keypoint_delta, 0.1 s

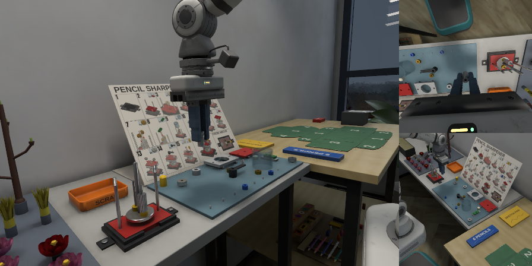R -2 96 485, 0 100 1, -71 1 -70, 14. Camera 245, -1 19 98, 100 5 0

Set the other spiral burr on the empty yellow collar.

R456494469488501490508500509
